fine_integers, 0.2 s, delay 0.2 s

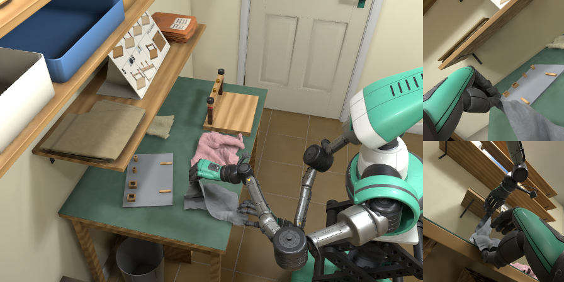R 486 98 24, 98 1 -21, 21 0 98, 52, tips 15 14 125, 21 81 126, 4 80 125, -12 80 121, -28 82 109. L 678 75 172, 57 -4 -82, -81 7 -58, 0, tips 13 -43 124, 21 -49 125, 4 -48 126, -13 -47 122, -28 -49 110. Base. Camera 360 1049 1286, 19 -71 -67, -97 -26 0
48558,9817,2448,13627,13678,11099,5150,1472,1380,12467,2091,8070,12571,397,7992,12543,-1249,8000,12146,-2781,8166,10937,67796,7465,17232,-17934,19582,-6140,0,1256,-4268,12436,2134,-4936,12536,379,-4820,12597,-1285,-4654,12179,-2807,-4916,10956,0,0,0

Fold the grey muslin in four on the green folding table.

48388,9833,1989,13630,13682,11102,3845,1477,1989,12468,2089,7150,12574,399,7174,12542,-1248,7190,12150,-2783,7506,10940,67796,7457,17230,-17934,19582,-6141,0,1678,-6020,11721,1989,-3920,12120,457,-4182,12249,-1284,-4725,12177,-2792,-4999,10954,-9,5,1
